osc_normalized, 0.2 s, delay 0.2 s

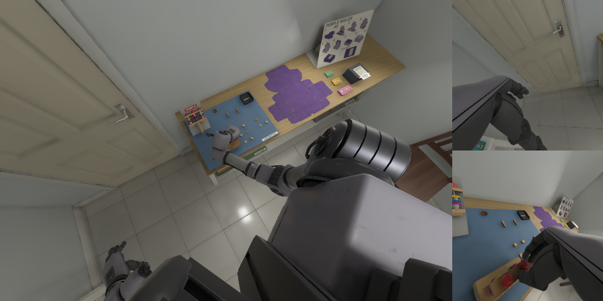R 363 -374 985, -1 1 -100, 1 -100 -1, 23, tips 15 28 124, 22 66 125, 5 66 125, -11 40 61, -27 38 55. L 390 290 1165, 0 0 -100, -100 0 0, 96, tips 15 12 123, 26 -105 124, 5 -106 125, -16 -106 122, -40 -102 103. Base. Camera 187 -45 1861, 16 -27 -95, -86 -51 0

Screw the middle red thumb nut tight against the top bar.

[-0.004, 0.001, -0.002, -0.005, 0.002, 0.665, 0.52, 0.000, 0.000, 0.000, 0.000, 0.000, 0.000, 0.000, 0.000, 0.000, 0.000, 0.000, 0.000, 0.000, -0.001, 0.007, 0.000, 0.000, 0.000, 0.000, 0.000, 0.000, -1.00, 0.000, 0.000, 0.000, 0.000, 0.000, 0.000, 0.000, 0.000, 0.000, 0.000, 0.000, 0.000, 0.000, 0.000, 0.000, 0.000, 0.000, 0.000]
